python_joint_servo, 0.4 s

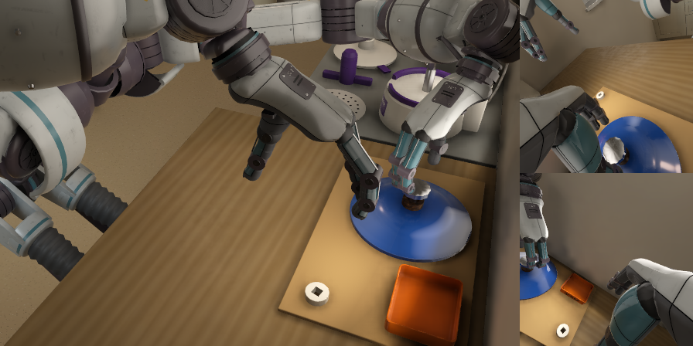R joints 28 133 35 118 107 -60 53, 658 -238 268, 0 0 -100, 100 0 0, 119, tips 21 -14 152, 30 130 154, 6 130 155. L joints 132 30 -74 78 123 -91 -61, 781 33 124, 1 0 -100, 43 90 0, 75, tips 22 -10 153, 30 -106 155, 6 -106 155. Torso joints 227. Base. Camera 785 -699 676, -29 71 -64, 93 38 -1
right.servo_j([0.486, 2.323, 0.611, 2.059, 1.864, -1.043, 0.924])
right.gripper.move(0.119)
right.move_thumb(0.021, -0.014, 0.152)
right.move_index(0.030, 0.130, 0.154)
right.move_middle(0.006, 0.130, 0.155)
left.servo_j([2.310, 0.517, -1.291, 1.356, 2.141, -1.595, -1.073])
left.gripper.move(0.075)
left.move_thumb(0.022, -0.010, 0.153)
left.move_index(0.030, -0.106, 0.155)
left.move_middle(0.006, -0.106, 0.155)
torso.move(0.227)
base.move(0.000, 0.000, 0.000)

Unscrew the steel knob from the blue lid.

right.servo_j([0.484, 2.323, 0.610, 2.061, 1.862, -1.041, 0.925])
left.servo_j([2.277, 0.528, -1.313, 1.375, 2.125, -1.558, -1.092])
left.gripper.move(0.061)
left.move_thumb(0.022, -0.017, 0.153)
left.move_index(0.030, -0.097, 0.155)
left.move_middle(0.006, -0.097, 0.155)
torso.move(0.228)
